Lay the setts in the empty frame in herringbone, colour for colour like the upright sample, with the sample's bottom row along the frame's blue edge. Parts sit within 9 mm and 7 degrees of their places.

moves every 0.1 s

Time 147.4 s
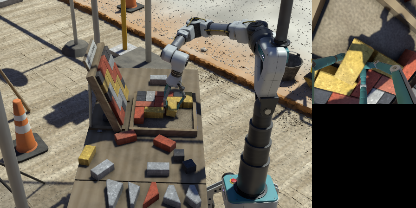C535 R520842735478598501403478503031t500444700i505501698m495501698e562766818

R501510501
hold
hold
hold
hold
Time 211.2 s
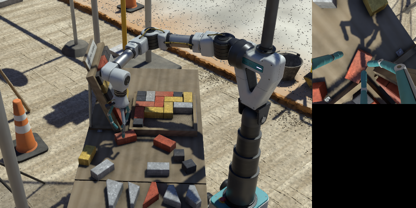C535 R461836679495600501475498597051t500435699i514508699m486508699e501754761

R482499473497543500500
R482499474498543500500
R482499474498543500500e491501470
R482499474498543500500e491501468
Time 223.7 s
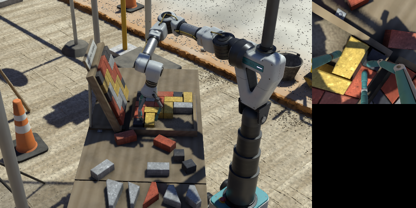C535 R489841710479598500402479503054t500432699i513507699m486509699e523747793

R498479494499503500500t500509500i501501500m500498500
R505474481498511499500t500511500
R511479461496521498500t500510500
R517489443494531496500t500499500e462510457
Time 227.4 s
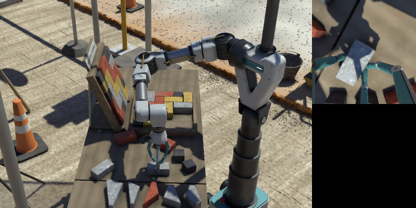C535 R510851632500600500500500600033t500446700i505505698m495505698e496767719

Rt500521498i491493496m509493497
Ri487489493m512489495
Ri486486492m512487494
Ri488484492m512484493
Ri489482492m512482492
Ri489481492m511481492
hold
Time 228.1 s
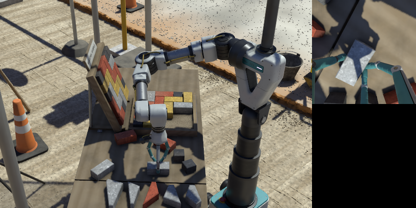C535 R510851632500600500500500600031t500446699i505503698m496503698e496767719

hold
hold
hold
R502488499
R502476500
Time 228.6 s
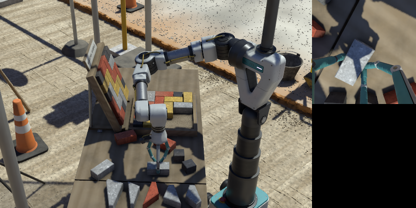C535 R510850632500600501500499600031t500445700i505502698m495502698e496767719

R502458501
R502447507
R504447523501501500500
R505456541503501500500
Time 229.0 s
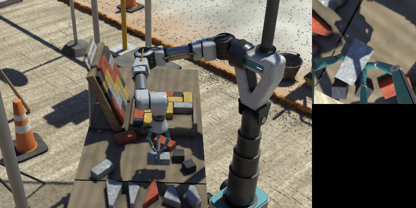C535 R510835636500600501501499600031t500444700i505502698m495502698e495761721

R507471557504501500500e499483548
R507484565505500500500e502487554
R508492568505500500500e505489558
R508494568505501499500
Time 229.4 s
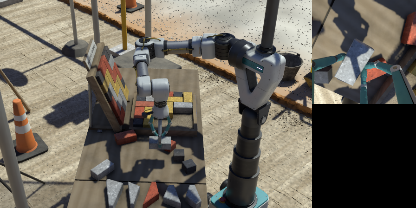C535 R512830657500600506501494600031t500444700i505502698m495502698e495756737

R508495568506501499500
R509495569506501499500
R509496568506500500500
R509496568506500500500
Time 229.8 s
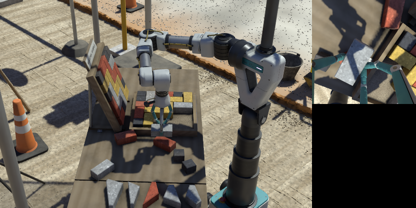C535 R514829679500599512502488599031t500444700i505502698m495502698e499754756

R508496568506501500500
R508495568506501500500
R508495568505501500500
R508495566505500500500
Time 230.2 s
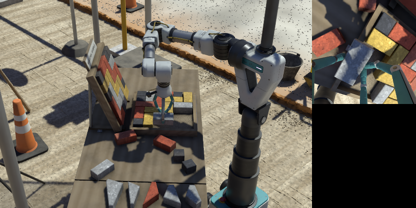C535 R516828702500598518503482598031t500444700i505501698m495501698e508751774

R508496559505500500500
R507496549
R505497532503501500500
hold
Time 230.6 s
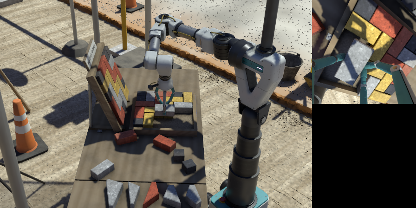C535 R518828718501598522503478598031t500444700i505501698m495501698e518748789

hold
hold
hold
R501509499
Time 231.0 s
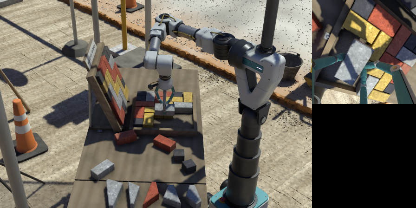C535 R518828719501597523503477597031t500444700i505501698m495501698e519748790

R500522499500499499500
R500530499
R499531499
R498526499499500500500
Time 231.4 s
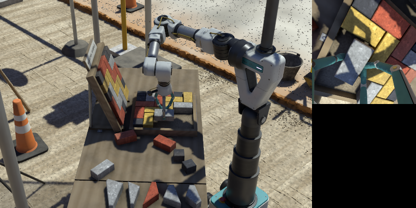C535 R517836718502597523502477597031t500444700i505501698m495501698e518749788

R498521500
R498515500
R499509499
R501504499
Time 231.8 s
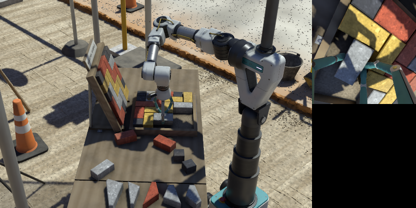C535 R516843718502597523502477597031t500444700i505501698m495501698e517751788

hold
hold
hold
hold
Rt500484499i509505499m491505499
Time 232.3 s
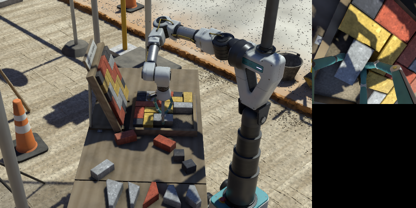C535 R516844718502597523502477597031t500444700i505501698m495501698e517751787

Rt500480498i507504498m493504498
Rt500479498i507505498m493505498
Rt500497500i508505500m491505500
R502501500t500508501i503503502m496503502
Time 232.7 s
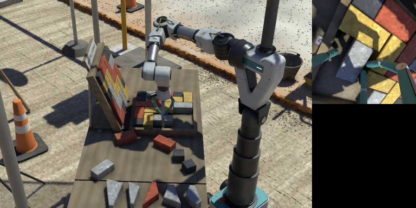C535 R516843718502597522502478597058t500423698i514506695m486506695e517751788

Rt500511501i500501503m500501503
R502500500t500507501i497499503m503499503
R501499500
Ri499500501m501500501
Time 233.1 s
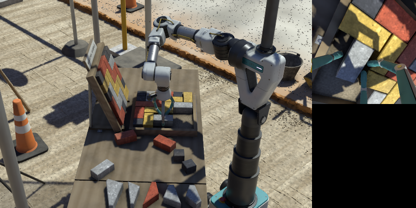C535 R516844718502597522502478597051t500435700i513507699m486507699e517751788

hold
hold
R502494500
R502490502m501501500
R502490510
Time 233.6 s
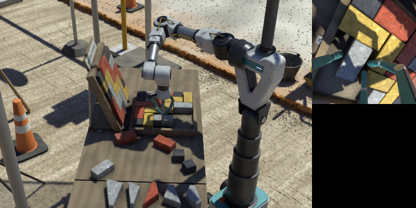C535 R516842719502597522502478597051t500435700i513508700m487508699e518750788

R502492517
R502495518
R501494513i500502500m499500500
R499485504500503501500t500507500
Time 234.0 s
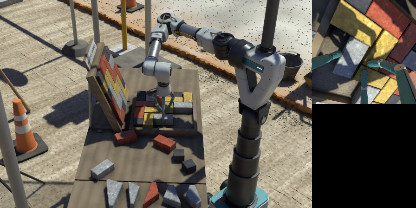C535 R516840723502598522502478597053t500432699i513508699m487508699e522748793

R494475492500507502500t500510500
R484475474499517504500t500511500i500499500
R474483455498527506500t500503500e470506467
R465493441497535507500t500495500
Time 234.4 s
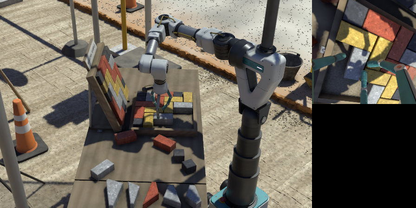C535 R511834715502598520523480595046t500442699i513508699m487507699e518749789

R461498434497539508500t500493500
R461501433497540508500
R461502433496541508500
R461502433496541508500
